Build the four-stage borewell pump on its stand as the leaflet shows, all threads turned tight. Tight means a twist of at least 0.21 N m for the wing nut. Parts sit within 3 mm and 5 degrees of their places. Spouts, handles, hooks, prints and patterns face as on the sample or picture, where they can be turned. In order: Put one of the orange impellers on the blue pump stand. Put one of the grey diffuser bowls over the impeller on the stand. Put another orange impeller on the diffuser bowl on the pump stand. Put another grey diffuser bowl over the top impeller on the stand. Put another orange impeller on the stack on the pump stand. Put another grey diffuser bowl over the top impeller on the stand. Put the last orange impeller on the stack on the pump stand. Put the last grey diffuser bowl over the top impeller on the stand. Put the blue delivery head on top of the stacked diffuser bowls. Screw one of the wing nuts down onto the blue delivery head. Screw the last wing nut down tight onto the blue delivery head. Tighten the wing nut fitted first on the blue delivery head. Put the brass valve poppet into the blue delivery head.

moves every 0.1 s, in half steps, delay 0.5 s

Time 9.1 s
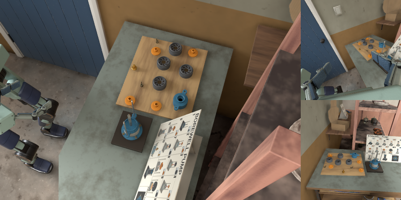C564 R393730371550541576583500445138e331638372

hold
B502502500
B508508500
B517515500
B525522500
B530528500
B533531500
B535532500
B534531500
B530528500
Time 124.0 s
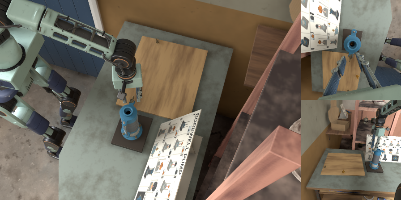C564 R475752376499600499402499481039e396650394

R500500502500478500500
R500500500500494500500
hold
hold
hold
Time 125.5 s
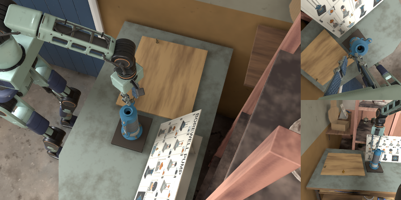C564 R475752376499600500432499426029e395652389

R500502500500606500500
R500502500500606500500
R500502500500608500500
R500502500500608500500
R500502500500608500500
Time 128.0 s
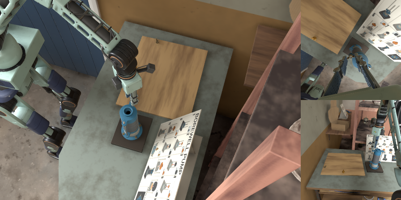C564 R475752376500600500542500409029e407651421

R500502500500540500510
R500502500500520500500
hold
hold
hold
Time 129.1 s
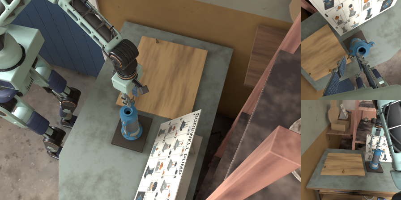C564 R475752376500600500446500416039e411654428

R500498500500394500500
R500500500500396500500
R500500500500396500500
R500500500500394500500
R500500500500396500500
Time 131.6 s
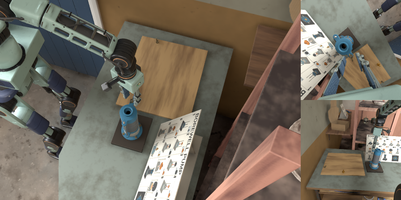C564 R475752376499600499417500556039e398649399

R500500500500402500500
R500502498500412500500
R500500498500434500500
R500498500500456500480
R500500502500478500500
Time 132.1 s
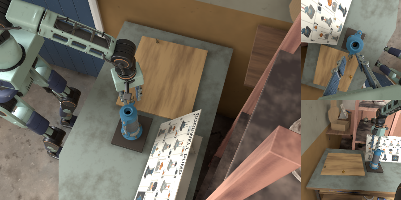C564 R475753376499600500408499460039e396650392

hold
hold
R500500498500500500500
hold
hold
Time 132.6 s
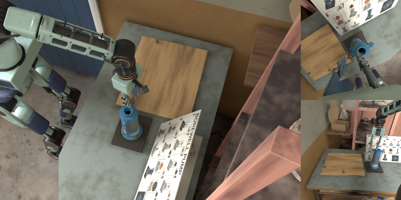C564 R475753376499600500450499413036e394652387

hold
R500502500500528500500
R500502500500558500500
R500502500500582500500
R500502500500598500500
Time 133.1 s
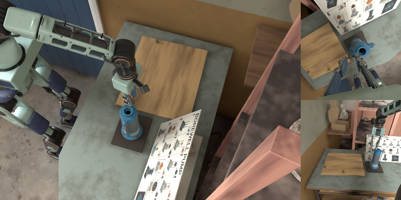C564 R475753376499600500451499413029e394652387

R500502500500606500500
R500502500500608500500
R500502500500608500500
R500502500500608500500
R500502500500606500500
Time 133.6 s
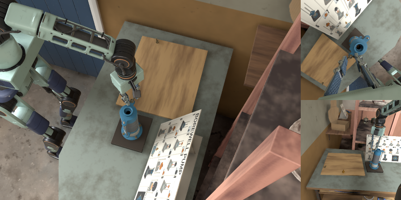C564 R475753376499600500417499445029e395651390

R500502500500606500500
R500502500500608500500
R500502500500608500500
R500502500500606500500
R500502500500606500500
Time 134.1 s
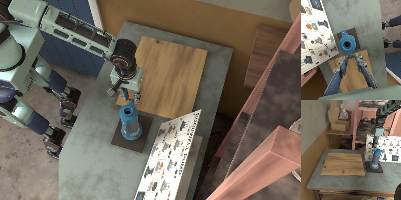C564 R475753376499600499409500542029e397649397

R500502500500608500500
R500502500500606500500
R500502500500608500500
R500502500500606500500
R500502500500608500500
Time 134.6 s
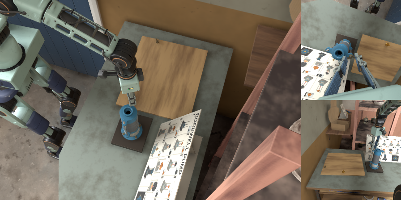C564 R475753376499600499487500599029e400648403

R500502500500606500500
R500502500500608500500
R500502500500608500500
R500502500500606500500
R500502500500606500500
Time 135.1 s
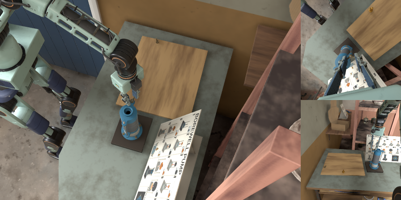C564 R475753376499600500577501564029e402649410

R500502500500606500500
R500502500500606500500
R500502500500608500500
R500502500500608500500
R500502500500608502500
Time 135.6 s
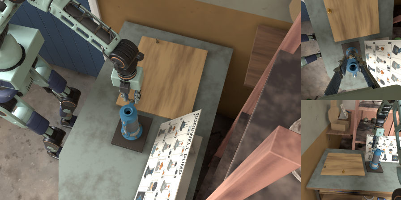C564 R475752376499600500595501467029e405650416

R500502500500606502500
R500502500500594502500
R500502500500580500500
R500502500500560500500
R500502500500540502510
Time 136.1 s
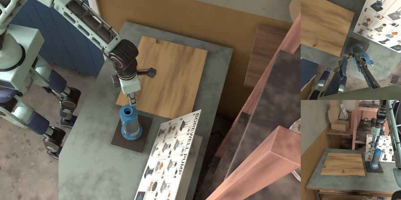C564 R475752376500600500523500403029e408651422

R500502500500520502500
hold
R500500500
hold
hold
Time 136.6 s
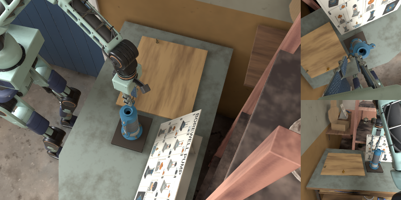C564 R475752376500600500451500413029e411654428

R500500500500468498500
R500500500500434498500
R500498500500414500500
R500498500500402500500
R500498500500396500500
R498500500500396500500
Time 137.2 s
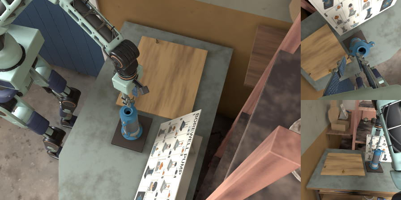C564 R475753376499600500446499416040e411655428

R500500500500396500500
R500500500500394498500
R500500500500394498500
R500500500500396500500
R500500500500396500500
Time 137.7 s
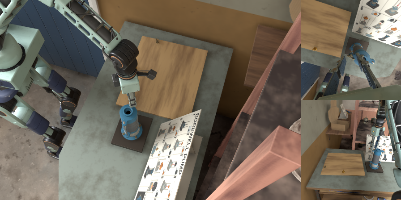C564 R475753376499600500533500406040e408652423

R500500500500396500500
R500500500500396500500
R500500498500396500500
R500500498500394500500
R500500500500396500500
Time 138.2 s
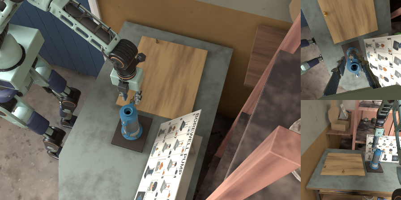C564 R475753376500600500597500476040e405649417

R500500502500396500500
R500500500500396500500
R500500500500396500500
R500500500500396500500
R500500500500394500500
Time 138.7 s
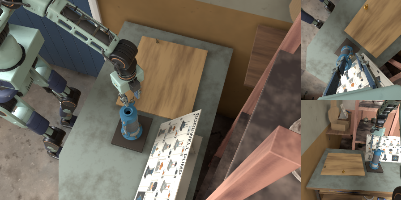C564 R475753376499600500573500569040e402649410

R500500500500396500500
R500500500500396500500
R500500500500394500500
R500500500500394500500
R500500500500396500500
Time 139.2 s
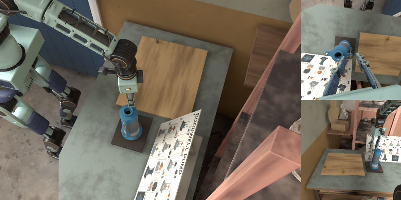C564 R475753376499600500482500598040e400648404

R500500500500396500500
R500500500500396500500
R500500500500394500500
R500500500500396498500
R500500498500402498500
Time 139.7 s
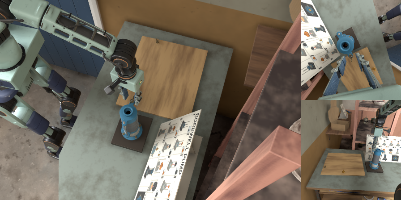C564 R475753376499600500408499539040e398649398

R499502498500412500500
R500502500500432500500
R500500500500456500480
R500500500500476500500
R500500500
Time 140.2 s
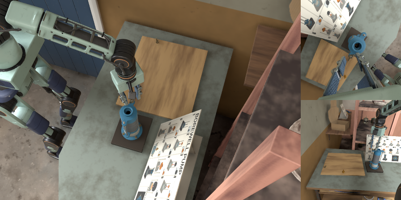C564 R475753376500600500416500445040e395651391

hold
hold
hold
hold
hold
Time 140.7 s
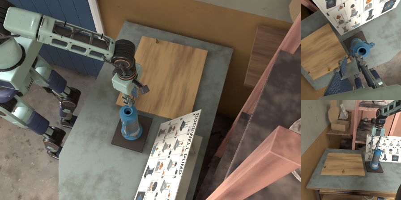C564 R475753376500600500450500413030e394652387

hold
R500500500500528500500
R500500500500558500500
R500500500500582500500
R500500500500598500500
R500500500500604500500
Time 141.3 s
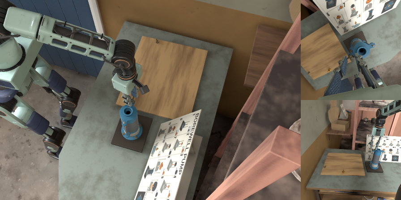C564 R475753376500600500450500413029e394652387

R500500500500604500500
R500500500502608500500
R500500500502608500500
R500500500500606500500
R500500500500604500500
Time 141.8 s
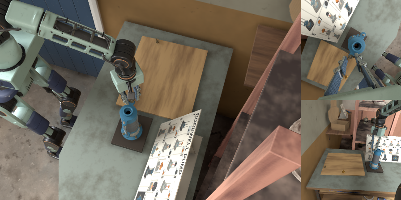C564 R475753376500600500407500464029e395651392

R500500500500606500500
R500500500500608500500
R500500500502606500500
R502500500502606500500
R502500500502608500500
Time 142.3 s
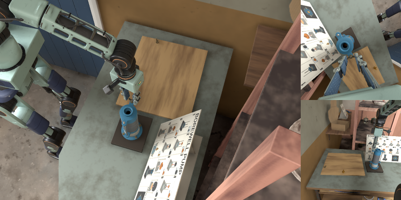C564 R475753376500600500420500560029e397649398

R500500500502606500500
R500500500502606500500
R500500500502608500500
R500500500502608500500
R500500500500606498500
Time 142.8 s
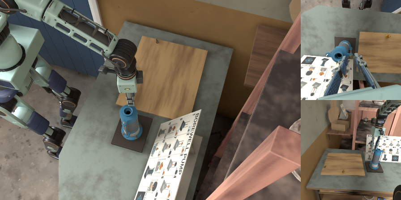C564 R475753376500600499508501600029e400648405

R500500500500606498500
R500500500500608498500
R500500500500606498500
R500500500500606498500
R500500500500608498500
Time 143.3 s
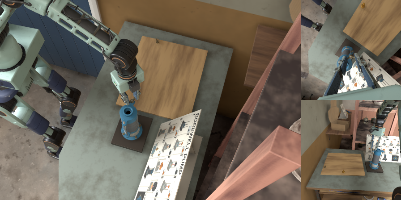C564 R475753376499600500589501546029e403649411

R500500500500608500500
R500500500500606500500
R500500500500608500500
R500500500500606500500
R500500500500604500500
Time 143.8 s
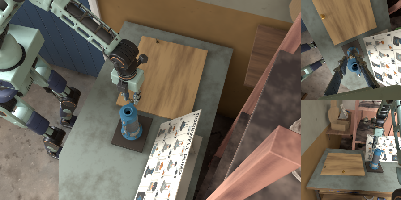C564 R475753376499600500591501458029e406650417

R500500500500594500500
R500500500500580500500
R500500500500560500500
R500498502500540500510
R500498502500520500500
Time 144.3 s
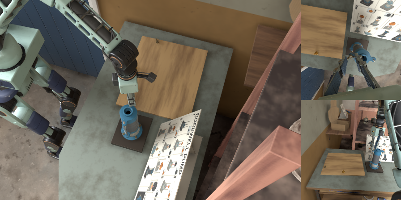C564 R475753376500600500502500400029e409652424

hold
hold
hold
hold
R500500498500468502500
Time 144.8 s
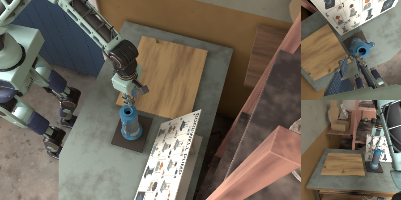C564 R475753376500600500446500416032e411654429

R500500498500434502500
R500500500500412500500
R498500500500400500500
R498500500500396500500
R500500500500394500500
R500500500500396500500
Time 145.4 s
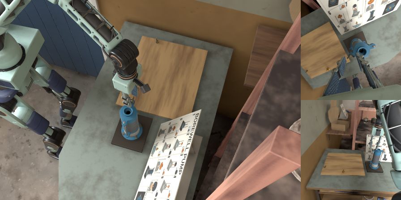C564 R475753376499600500453499411040e411654428

R502498500502396500500
R500500500502396500500
R500500498500394500500
R500500500500394500500
R500500500500396500500
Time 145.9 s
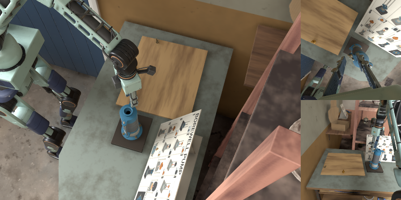C564 R475753376499600499551500414040e408651422

R500500500500394500500
R500500500500394500500
R500500500502400500500
R500500500502412500500
R500500500500432500500
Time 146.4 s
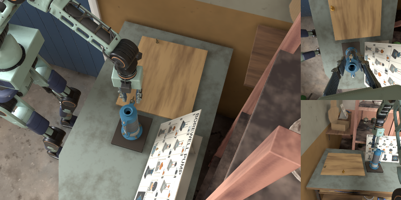C564 R475753376499600499600501496040e405649415

R500500500500454500480
R500500500500476500500
hold
hold
hold
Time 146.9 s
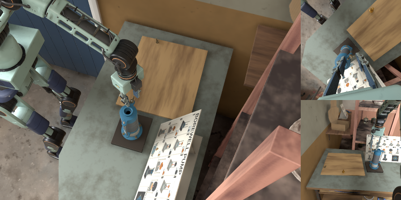C564 R475753376499600500565501576040e402649409

hold
hold
hold
R500500500500520500500
R500500500500542500500
